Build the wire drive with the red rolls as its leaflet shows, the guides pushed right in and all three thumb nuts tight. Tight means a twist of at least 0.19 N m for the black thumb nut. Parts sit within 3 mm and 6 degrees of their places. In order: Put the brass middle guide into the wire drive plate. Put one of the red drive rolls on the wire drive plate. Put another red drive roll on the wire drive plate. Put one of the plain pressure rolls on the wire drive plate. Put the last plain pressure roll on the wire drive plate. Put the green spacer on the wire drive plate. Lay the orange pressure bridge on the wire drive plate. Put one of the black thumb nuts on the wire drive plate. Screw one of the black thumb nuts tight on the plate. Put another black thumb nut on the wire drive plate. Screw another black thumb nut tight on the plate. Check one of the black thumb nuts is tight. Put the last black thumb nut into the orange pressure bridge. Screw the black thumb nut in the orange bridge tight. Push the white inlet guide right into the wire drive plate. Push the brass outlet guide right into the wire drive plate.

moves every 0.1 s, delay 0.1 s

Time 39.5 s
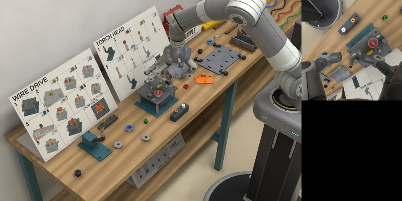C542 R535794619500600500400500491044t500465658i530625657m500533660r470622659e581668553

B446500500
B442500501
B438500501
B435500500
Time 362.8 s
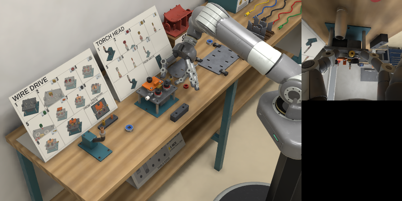C542 R530813640455565439581501442053t500456676i530622659m500533678r470623658e563711601

R504490503501500498500t500500501
R506481504504500497500t500508500
R510471505510501493500t500511499
R516465506517503487500t500510499
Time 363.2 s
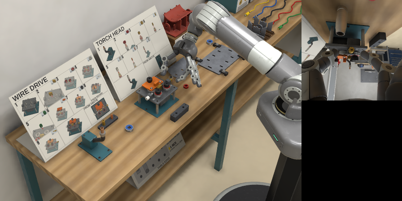C542 R532808641457568441581501442055t500454677i530625657m500533678r470624657e563708599

R520461507520503483500
R521461508521503482500e489477443
R519466509519503484500t500502500e490486448
R514473506515502487500
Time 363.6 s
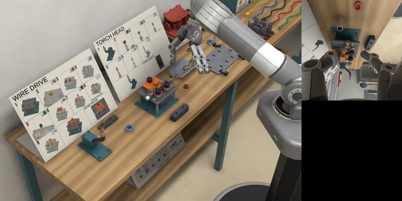C542 R540793645472589465578500438046t500464676i530625657m500533678r470624657e560695578

R509483504510501491500
R504493502
hold
R500500501500500499500
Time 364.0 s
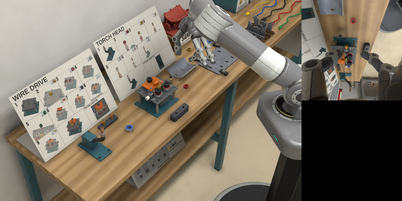C542 R545785647483597480577501436045t500465676i530625657m500533678r470624657e558692566

hold
hold
hold
hold
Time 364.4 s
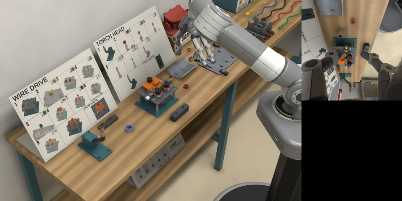C542 R545785648484597480577500436045t500465676i530625657m500533678r470624657e558693566

hold
hold
hold
hold
